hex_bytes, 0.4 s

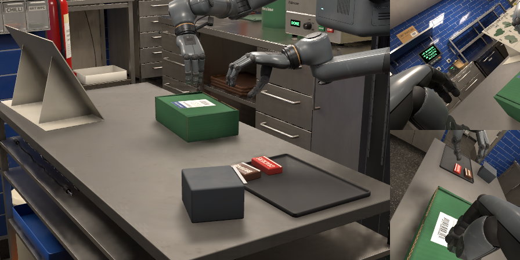R 4 428 1869, 4 100 5, 20 4 -98, 0, tips 15 41 122, 24 47 124, 6 49 123, -13 51 121. L 120 395 1631, -56 82 -8, 82 57 11, 50, tips 16 -13 124, 27 -80 125, 6 -80 125, -16 -80 121. Base. Camera 1404, 0 30 95, 100 1 0

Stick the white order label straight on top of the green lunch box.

7953147076917758EDFF47F077A84C80C84C82480082D81C8008008008008008008008008007A5800800800800800800800800800800800800800800800
